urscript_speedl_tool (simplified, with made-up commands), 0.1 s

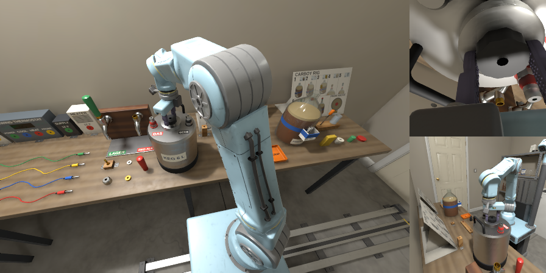R -131 373 469, 0 100 -1, -37 -1 -93, 45. Camera 633, 0 73 68, 100 0 0

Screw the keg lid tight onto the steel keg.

speedl(in_tool([0.000, 0.000, 0.000, 0.00, 0.00, 0.00]), a=5)
rq_move(52)
